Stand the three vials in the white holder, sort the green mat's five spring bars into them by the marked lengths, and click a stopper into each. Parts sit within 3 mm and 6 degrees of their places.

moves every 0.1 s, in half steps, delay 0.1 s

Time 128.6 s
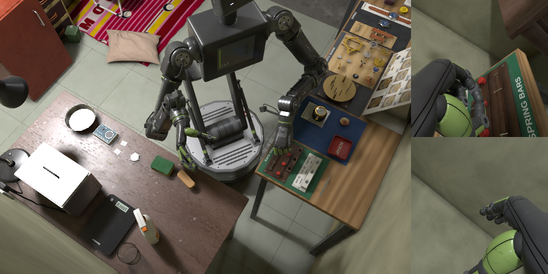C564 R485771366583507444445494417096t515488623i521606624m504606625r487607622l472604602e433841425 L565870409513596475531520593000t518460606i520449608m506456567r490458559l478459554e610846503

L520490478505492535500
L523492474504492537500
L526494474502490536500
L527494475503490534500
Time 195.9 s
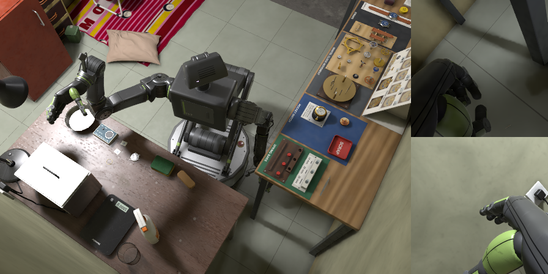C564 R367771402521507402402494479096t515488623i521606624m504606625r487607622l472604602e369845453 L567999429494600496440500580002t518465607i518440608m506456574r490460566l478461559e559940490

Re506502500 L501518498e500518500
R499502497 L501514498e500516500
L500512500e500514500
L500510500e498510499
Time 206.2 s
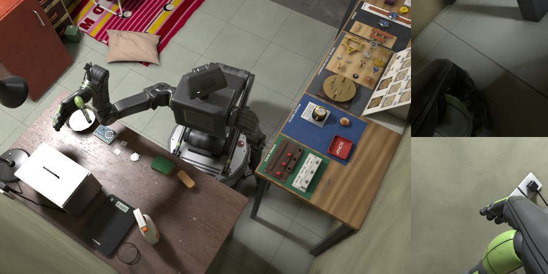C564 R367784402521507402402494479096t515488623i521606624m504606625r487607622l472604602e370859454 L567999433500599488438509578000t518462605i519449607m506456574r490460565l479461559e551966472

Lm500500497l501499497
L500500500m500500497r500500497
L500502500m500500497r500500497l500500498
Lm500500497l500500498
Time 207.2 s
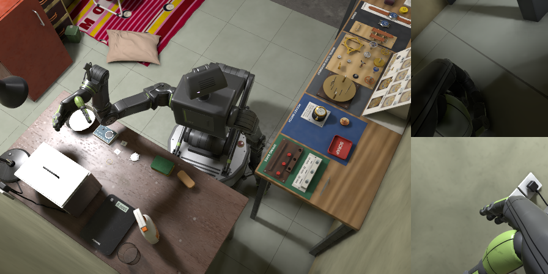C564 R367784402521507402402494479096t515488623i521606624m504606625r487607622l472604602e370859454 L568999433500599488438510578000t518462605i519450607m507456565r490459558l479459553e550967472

L500500500
L500496500m500499499r499499499
L500494500
L502492501
L502490501
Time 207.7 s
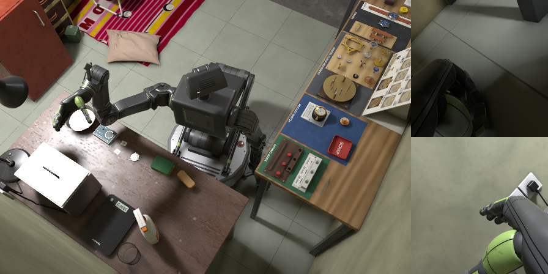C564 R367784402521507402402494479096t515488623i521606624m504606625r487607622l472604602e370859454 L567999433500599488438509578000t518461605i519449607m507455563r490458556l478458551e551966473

L504486500
L505482498
L506482496
L508482497
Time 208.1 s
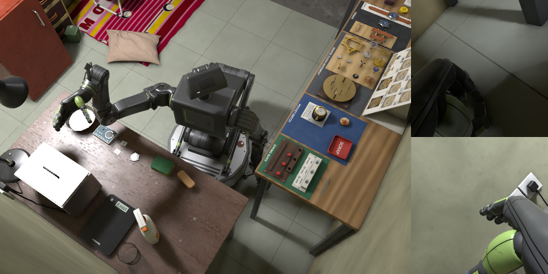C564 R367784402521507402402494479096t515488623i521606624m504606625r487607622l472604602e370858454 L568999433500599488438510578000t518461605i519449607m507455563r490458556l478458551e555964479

L507482499
L505482498
hold
hold
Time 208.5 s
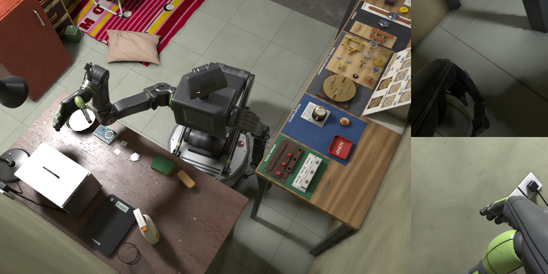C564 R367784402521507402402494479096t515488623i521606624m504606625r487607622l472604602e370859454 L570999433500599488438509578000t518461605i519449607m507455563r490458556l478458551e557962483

hold
hold
L500498500
R499502497 L500496500
L502494501e500494500
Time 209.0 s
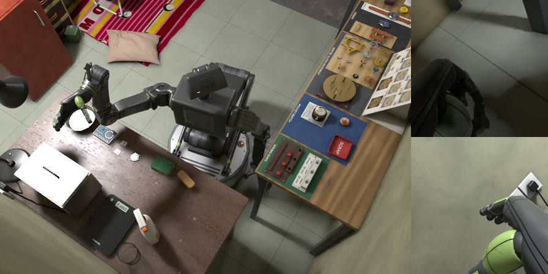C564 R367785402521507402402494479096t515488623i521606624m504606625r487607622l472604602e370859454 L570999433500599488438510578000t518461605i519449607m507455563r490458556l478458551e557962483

L500492500e499492497
L500490500e499490497
Re494500498 L501488498e501488498
Re494498500 L500484500e501484498
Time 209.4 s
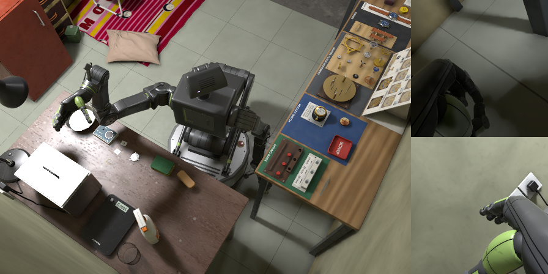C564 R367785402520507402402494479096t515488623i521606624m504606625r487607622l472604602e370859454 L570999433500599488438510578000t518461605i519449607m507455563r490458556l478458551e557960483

Re492498499 L498482499e500482500
Re492498499 L500480500e500480500
Re492500499 L500478500e500478500
R501500498e492498499 L500474500e500476500
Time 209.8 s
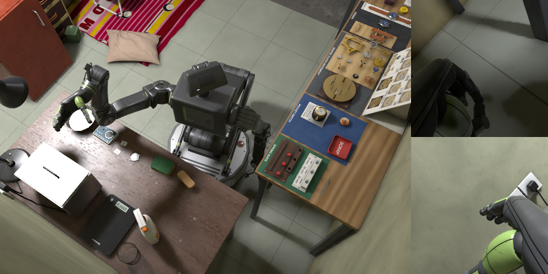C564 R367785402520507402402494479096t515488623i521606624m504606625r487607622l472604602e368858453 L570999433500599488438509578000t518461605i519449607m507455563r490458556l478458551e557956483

Re490498498 L500472500e500474500
Re489498500 L500472500e498472499
Re489498500 L500470500e499470497
Re489498500 L498468499e501468498
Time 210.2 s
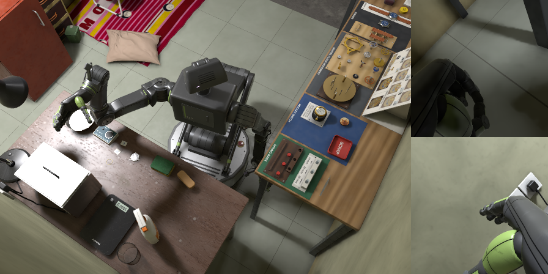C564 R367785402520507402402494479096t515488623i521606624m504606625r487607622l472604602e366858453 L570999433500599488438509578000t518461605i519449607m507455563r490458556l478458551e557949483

Re488498502 L500466500e500466500
Re488498502 L501464498e500464500
R500502496e490498503 L500462500e500462500
Re490498504 L500460500e500460500
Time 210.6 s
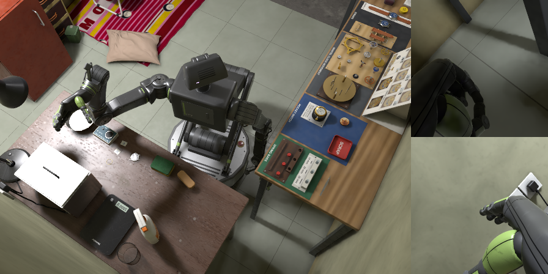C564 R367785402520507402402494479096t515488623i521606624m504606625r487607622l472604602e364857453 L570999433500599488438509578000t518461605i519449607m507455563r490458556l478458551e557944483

Re490498504 L500458500e500458500
Re491498505 L500456500e500458500
Re491498507 L500456500e500458500
Re493498508 L500456500e500456500
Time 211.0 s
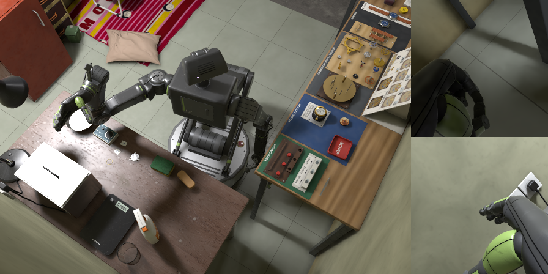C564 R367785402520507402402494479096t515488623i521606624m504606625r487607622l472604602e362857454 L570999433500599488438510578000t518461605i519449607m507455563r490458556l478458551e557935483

Re493498508 L498454499e501456503
Re494498509 L501454498e500456504
R501500498e494498510 L501454498e502456505
Re495498511 L500454500e503456508
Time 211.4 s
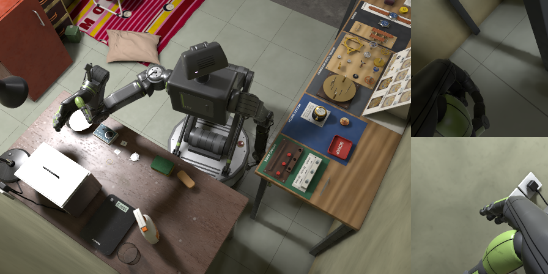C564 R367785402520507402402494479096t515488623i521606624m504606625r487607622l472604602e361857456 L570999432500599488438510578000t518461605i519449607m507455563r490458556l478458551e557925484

Re497498512 L500454500e503456508
Re497498512 L499456502e500458504
Re498498514 L500458500e500458500
Re498498514 L501460498e499460497
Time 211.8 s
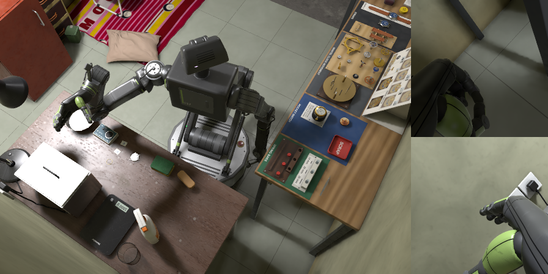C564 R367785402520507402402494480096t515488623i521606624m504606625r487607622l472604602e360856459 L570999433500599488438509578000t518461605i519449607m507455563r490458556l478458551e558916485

Re500498515 L501458498e500460500
Re502500516 L500460500e500460500
Re502500516 L500460500e499460497
Re503498519 L499456497e500458500
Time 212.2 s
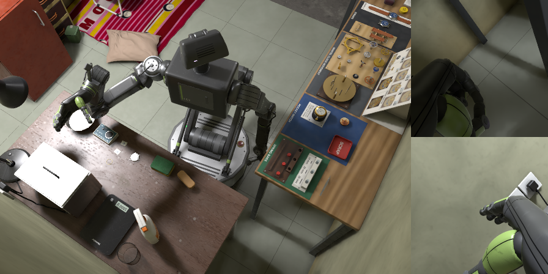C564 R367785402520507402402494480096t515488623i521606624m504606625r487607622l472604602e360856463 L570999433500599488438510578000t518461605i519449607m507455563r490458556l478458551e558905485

Re505498519 L500458500e500458500
Re505498519 L500460500e500460500
R502500496500498500500e507498520 L498460499e499460497
Re509498521 L500458500e500458500
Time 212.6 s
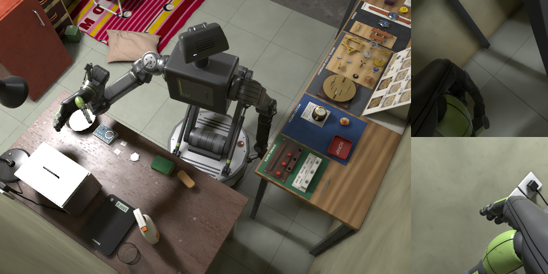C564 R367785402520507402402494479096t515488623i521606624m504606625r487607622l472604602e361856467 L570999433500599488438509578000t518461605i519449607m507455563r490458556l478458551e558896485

R501498498e509498521 L500456500e501458503
Re511498522 L500458500e499460502
Re512498522 L500458500e500458500
Re514498523 L501458498e501458498
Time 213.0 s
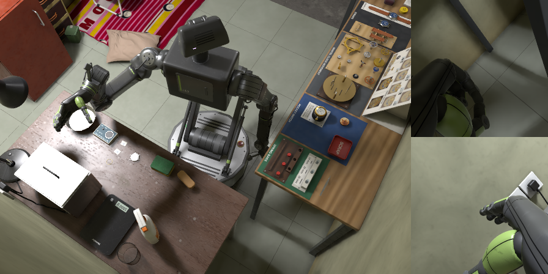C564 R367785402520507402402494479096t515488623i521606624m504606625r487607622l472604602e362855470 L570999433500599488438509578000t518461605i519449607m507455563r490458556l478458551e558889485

Re514496525 L501458498e499458497
Re515496526 L501462498e498460495
Re518496525 L500464500e499462493
Re518494525 L500464500e499462493
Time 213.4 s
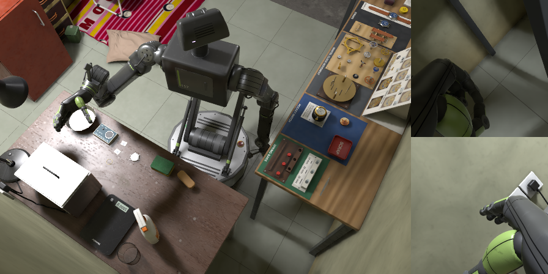C564 R367785402520507402402494479096t515488623i521606624m504606625r487607622l472604602e367855477 L570994433500599488438510578000t518461605i519449607m507455563r490458556l478458551e557879484

R501498498e520494525 L500464500e497462492
Re520494525 L500466500e497464492
Re517494522 L498470499e500468496
Re516494519 L499472497e501472498
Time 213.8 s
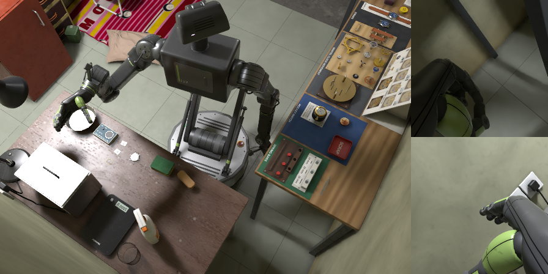C564 R367785402520507402402494479096t515488623i521606624m504606625r487607622l472604602e370854481 L570988433500599488438510578000t518461605i519449607m507455563r490458556l478458551e557873483

Re515494517 L501472498e500474500
Re513494516 L502474501e500476500
R501498498e512494513 L500478500e500478500
Re511494511 L500480500e500480500
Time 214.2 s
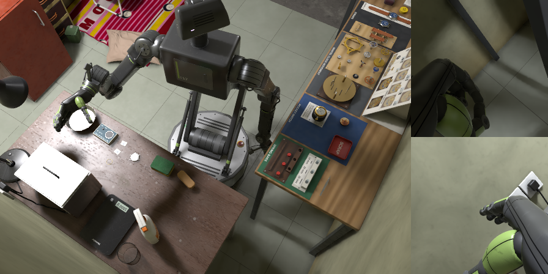C564 R367785402520507402402494479096t515488623i521606624m504606625r487607622l472604602e374852486 L570982433500599488438510578000t518461605i519449607m507455563r490458556l478458551e557866483

Re509494510 L500482500e500484500
L500484500e500486500
L500486500e500488500
L501490498e500490500
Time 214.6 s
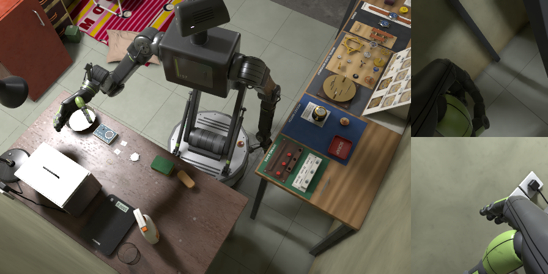C564 R367785402520507402402494479096t515488623i521606624m504606625r487607622l472604602e376851488 L570979433500599488438510578000t518461605i519449607m507455563r490458556l478458551e557863483

L501492498e501494503
L500494500e501496503
Le499498502
hold
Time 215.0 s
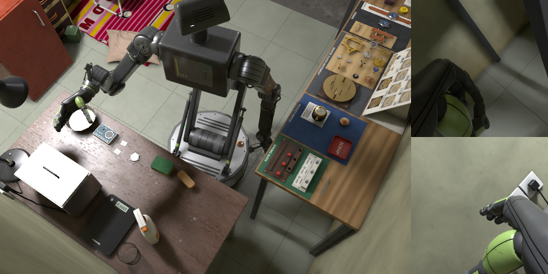C564 R367785402520507402402494479096t515488623i521606624m504606625r487607622l472604602e376851489 L570978433500599488438509578000t518461605i519449607m507455563r490458556l478458551e557862483

hold
hold
R501494498 L500496500
R501484498e499484497 L500484500e502486501
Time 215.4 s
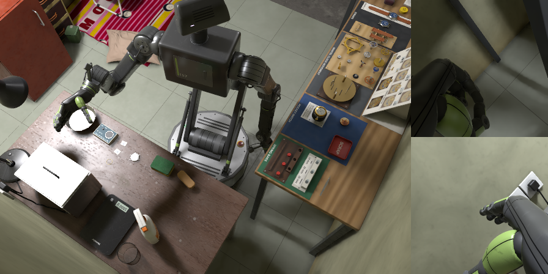C564 R367785402520507402402494479096t515488623i521606624m504606625r487607622l472604602e376851489 L570978433500599488438510578000t518461605i519449607m507455563r490458556l478458551e557862483

R501472498e500474500 L500474500e501474498
R498470499e501472503 L501472498e500472496
R499484497e501484503 L499482497e499482497
Re502496501 Lt500494497i501505498r500499500
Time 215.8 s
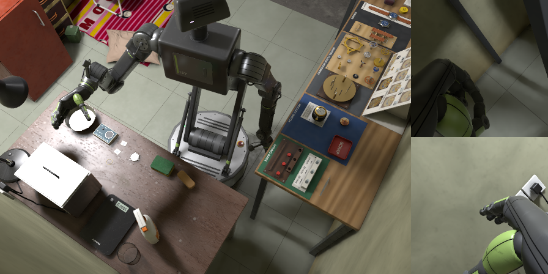C564 R367779402520507402402493479096t515488623i521606624m504606625r487607622l472604602e376846489 L570973433500599488438510578000t518461605i519449607m507455563r490458556l478458551e557857483

hold
hold
hold
B499500501
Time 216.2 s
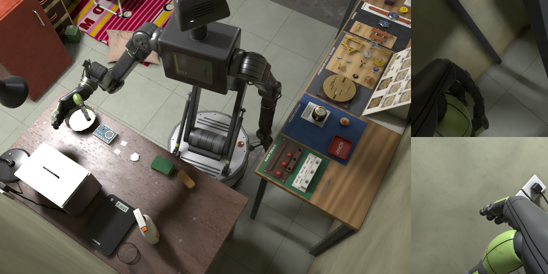C564 R367780402520507402402494479096t515488623i521606624m504606625r487607622l472604602e376846489 L570973433500599488438509578000t517461605i520450608m507455563r490457556l478458551e557857483

B492499503
B481498507
L501498503500500500500 B470497511
B459497515
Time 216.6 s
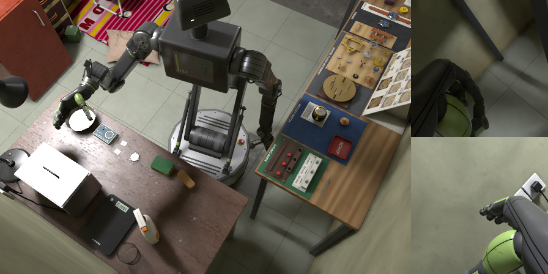C564 R370780405522508403403494477096t515488623i521606624m504606625r487607622l472604602e378846494 L572973441500599488437509577000t517461605i520450608m507455563r490457556l478458551e559857491

B451496519
B444495522
B441494523
B440494522
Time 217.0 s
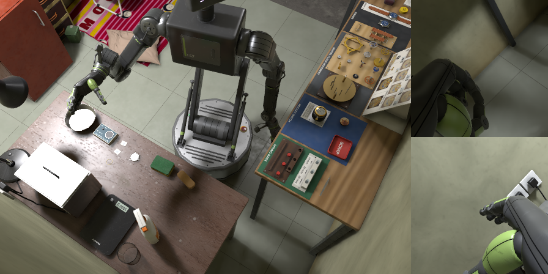C564 R381780420527507404404494472096t515488623i521606624m504606625r487607622l472604602e383846505 L581973465501599488433509573000t517461605i520450608m507455563r490457556l478458551e563857511

B442494522
B445494521
B450495520
B458496516
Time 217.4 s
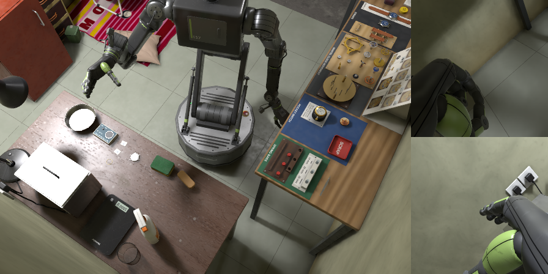C564 R392779438533507406406493466096t515488623i521606624m504606625r487607622l472604602e388846523 L588973496501599488428509569000t517461605i520450608m507455563r490457556l478458551e568857541

B467497513
B479498508
B490499504
hold
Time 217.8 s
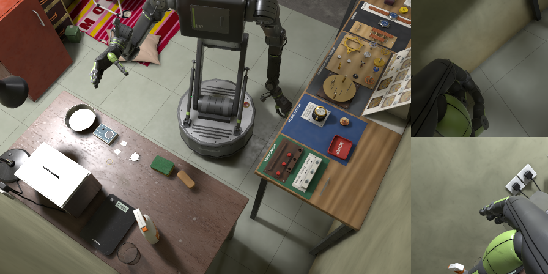C564 R397779447536507407407493463096t515488623i521606624m504606625r487607622l472604602e391846534 L591972512502599488426510566000t517461605i520450608m507455563r490457556l478458551e570857559

hold
hold
hold
hold
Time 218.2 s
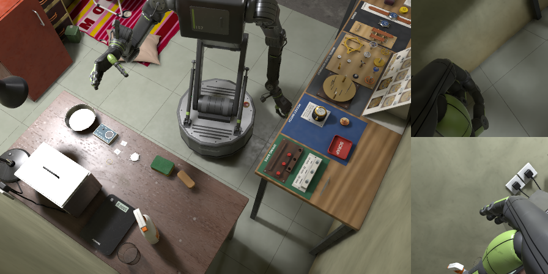C564 R397780446537507407407494463096t515488623i521606624m504606625r487607622l472604602e391846534 L591973511502599488426509566000t517461605i520450608m507455563r490457556l478458551e569857559

hold
hold
hold
hold
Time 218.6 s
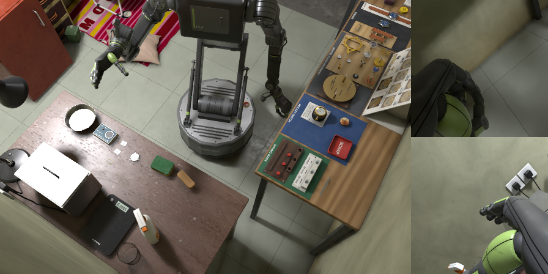C564 R397780446537507407407494463096t515488623i521606624m504606625r487607622l472604602e391846534 L591973512502599488426509566000t517461605i520450608m507455563r490457556l478458551e570857559

Le491502504
hold
L497500498e482502506
L490496486498504503500e488502504
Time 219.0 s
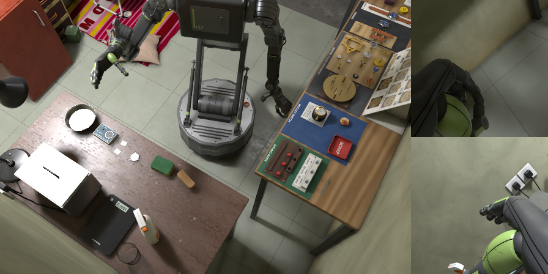C564 R397780446537507407407494463096t515488623i521606624m504606625r487607622l472604602e391846534 L591973512502599488426509566000t517461605i520450608m507455563r490457556l478458551e568857560

L478494472495508508500
L460490451492512514500
L443484433488516519500
L436478429487518520500t502494497
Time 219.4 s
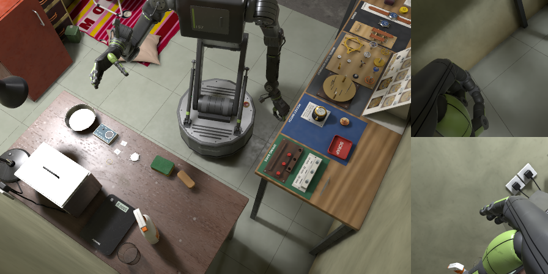C564 R397780446537507407407494463096t515488623i521606624m504606625r487607622l472604602e391846534 L582971502491598483431507572000t517461605i520450608m507455563r490457556l478458551e568857559

L437476435489520521500
L435474438490520520500
L436470441490520520500
L433466441490520520500
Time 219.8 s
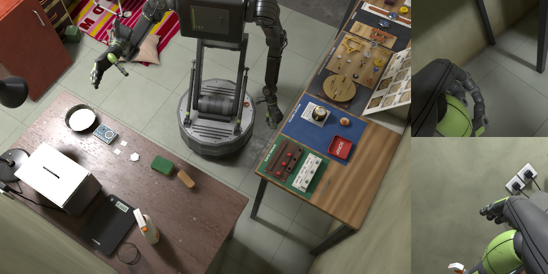C564 R397780446537507407407494463096t515488623i521606624m504606625r487607622l472604602e391846534 L569966489477595478440504580000t518461606i520450608m507455563r490457556l478458551e570857558

L431462445493522519500
L430458447494524517500
L434456451495524516500
L432452455495524516500
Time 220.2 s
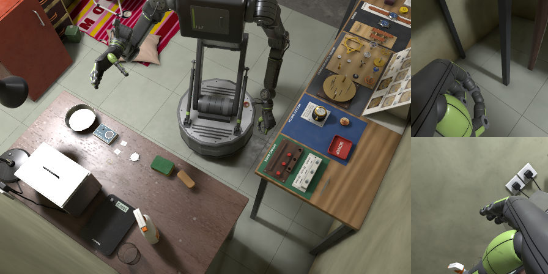C564 R397780446537507407407494463096t515488623i521606624m504606625r487607622l472604602e391846534 L554958478461589478454501589000t518461606i520450608m507455563r490457556l478458551e573857556

L430448457496526514500
L428444460495528511500
L431440464497528508500
L434434466500528504500e455510507
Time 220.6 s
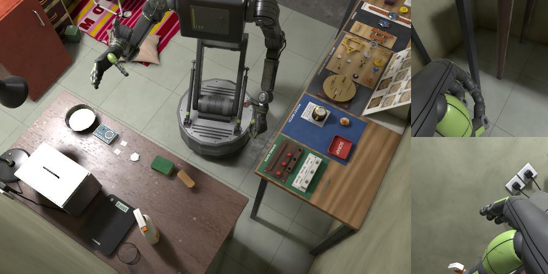C564 R397780446536507407407494463096t515488623i521606624m504606625r487607622l472604602e391846534 L536945468448584486475501597000t518461606i520450608m507455563r490457556l478458551e565859557

L437428468501528503500e488504497
L444422469499528497500e508502491
L453418470499524490500e515500488
L467412470499518483500e516500486
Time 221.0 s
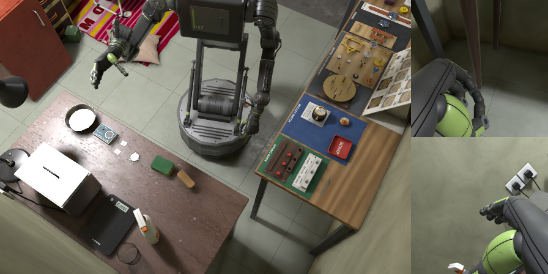C564 R397780446537507407407494463096t515488623i521606624m504606625r487607622l472604602e391846534 L525931463448585496493501600000t518461606i520450608m507455563r490457556l478458551e563859557

L481408469498512480500e518500486
L496404469496504476500e520500484
L509404470492494476500e513500487
L520406472490488478500e508500491
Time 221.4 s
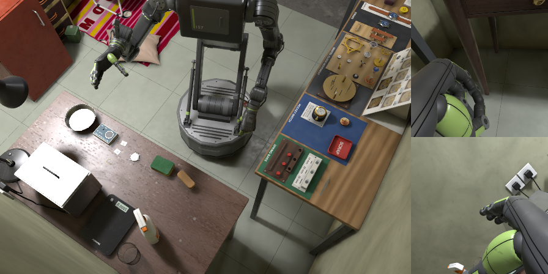C564 R397780446537507407407494463096t515488623i521606624m504606625r487607622l472604602e391846534 L523909456464593495499504600000t518461606i520450608m507455563r490457556l478458551e567859554

L527408472489482479500e510500487
L531408477486478482500e504502490
L533408481483476485500e501502494
L537408486483474489500e499502494
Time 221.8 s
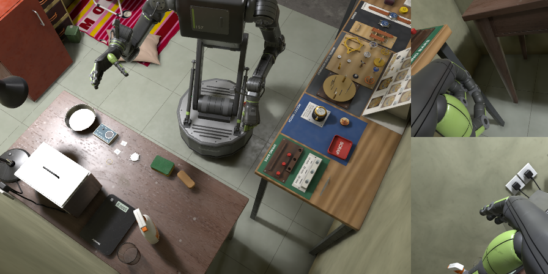C564 R397780446537507407407494463096t515488623i521606624m504606625r487607622l472604602e391846534 L529889450479596482485515598000t518461606i520450608m507455563r490457556l478458551e568859552

L532410487483474494500e490504494
L498418480485482505500e495508471
L458428469488494516500e487514449
L437434465491504522500e477516439
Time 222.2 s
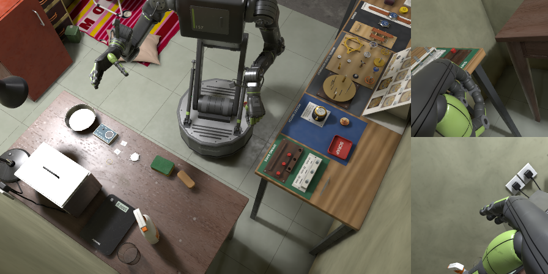C564 R397780446537507407407494463096t515488623i521606624m504606625r487607622l472604602e391846534 L529871445480593469472525593000t518461606i520450608m507455563r490457556l478458551e567861546

L429438467494508525500e487512430
L430436473495508523500e485508429
L431434478495510523500e486504428
L431430485496512521500e487502426
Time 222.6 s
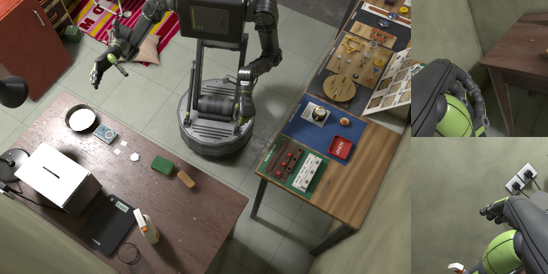C564 R396780446536507407407494463096t515488623i521606624m504606625r487607622l472604602e391846534 L515859440464587467472524593000t518461606i520450608m507455563r490457556l478458551e564863535

L434430489497512520500e478500425
L436424493498512518500e480494419
L440424498499510516500e486486413
L457440501498508511500e497482425
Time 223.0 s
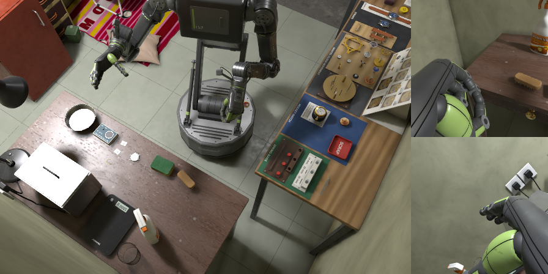C564 R396780446536507407407494463096t515488623i521606624m504606625r487607622l472604602e391846534 L500843437450581469477522595000t518461606i520450608m507455563r490457556l478458551e559863518

L475460503499506506500e496488453
L491480504e495494478
Le497498493
hold
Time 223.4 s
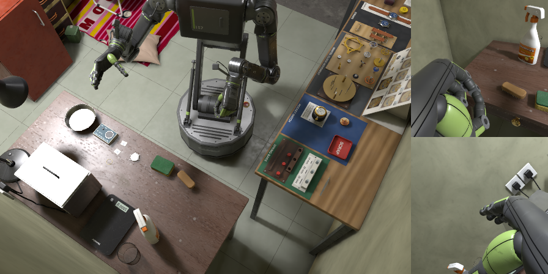C564 R396780446537507407407494463096t515488623i521606624m504606625r487607622l472604602e391846534 L495836438446579470480522595000t518461606i520450608m507455563r490457556l478458551e558860507

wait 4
L503498502
hold
L503498502
hold
hold
Le515492491
